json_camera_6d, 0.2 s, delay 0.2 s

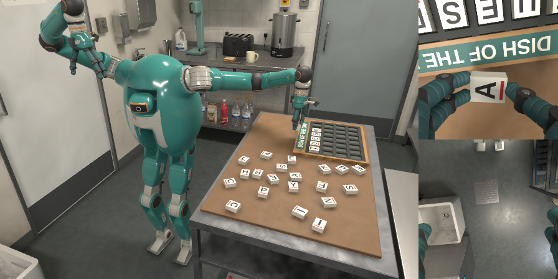R -460 -252 1122, 3 88 47, 90 18 -39, 126, tips 0 -75 146, 12 74 147, -12 74 147. L 404 -69 1368, 1 89 46, -53 40 -75, 36, tips 0 27 145, 12 -26 146, -12 -26 147. Base. Camera 679, -2 -88 -47
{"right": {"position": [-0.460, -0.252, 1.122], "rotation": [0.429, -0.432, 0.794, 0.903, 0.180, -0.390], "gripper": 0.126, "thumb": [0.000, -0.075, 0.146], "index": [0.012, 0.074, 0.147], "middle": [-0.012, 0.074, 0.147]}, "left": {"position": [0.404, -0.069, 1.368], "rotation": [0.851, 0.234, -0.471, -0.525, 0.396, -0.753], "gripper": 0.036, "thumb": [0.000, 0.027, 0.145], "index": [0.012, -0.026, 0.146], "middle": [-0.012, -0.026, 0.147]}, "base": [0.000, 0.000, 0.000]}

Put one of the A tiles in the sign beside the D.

{"right": {"position": [-0.460, -0.252, 1.122], "rotation": [0.429, -0.432, 0.793, 0.903, 0.181, -0.390], "gripper": 0.126, "thumb": [0.000, -0.075, 0.146], "index": [0.012, 0.074, 0.147], "middle": [-0.012, 0.074, 0.147]}, "left": {"position": [0.464, -0.086, 1.399], "rotation": [0.969, -0.128, 0.212, 0.246, 0.437, -0.865], "gripper": 0.021, "thumb": [0.000, 0.019, 0.143], "index": [0.012, -0.022, 0.145], "middle": [-0.012, -0.020, 0.145]}, "base": [0.000, 0.000, 0.000]}
